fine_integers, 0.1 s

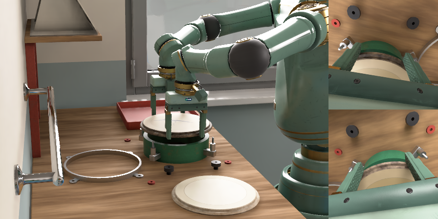R 496 70 95, 1 -2 -100, -94 -34 0, 84. L 420 274 94, 1 1 -100, 94 35 1, 86. Base. Camera 278 1728 583, 13 -95 -28, -99 -14 0
49594,6988,9487,25671,-17932,208,8383,42015,27359,9431,17898,25794,209,8551,0,0,0

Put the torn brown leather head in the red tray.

49454,7301,9992,25721,-17936,33,8369,42159,27096,9938,17888,25706,96,8538,0,-5,-4
